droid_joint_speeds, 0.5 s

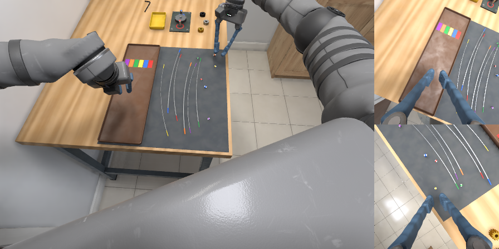R joints 70 38 -66 47 -135 120 -163, 618 -378 62, -19 24 -95, 78 62 0, 16. L joints 92 27 -104 116 -147 88 -119, 519 32 119, 43 -9 -90, -18 -98 1, 14. Camera 80 -23 605, 43 -17 -89, -36 -93 0

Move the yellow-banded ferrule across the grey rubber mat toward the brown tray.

[-0.21, 0.05, 0.08, 0.28, 0.04, -0.16, 0.23, 0.87, 0.00, 0.00, 0.00, 0.00, 0.00, 0.00, 0.00, 0.89]
